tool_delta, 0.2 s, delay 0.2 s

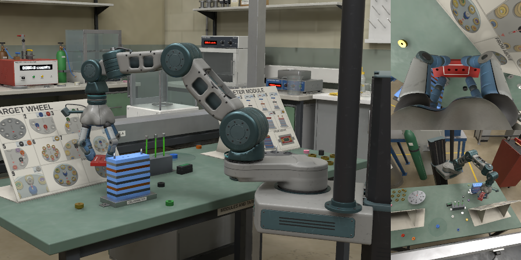R -299 364 1712, 0 100 0, 66 0 75, 60, tips 0 -30 156, 29 0 156, 0 50 157, -48 0 157. Base. Camera 1342, 0 16 99, 100 -1 0

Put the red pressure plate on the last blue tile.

R490508453500500440485t500511495i482500492m500482496r519500495 B500500500
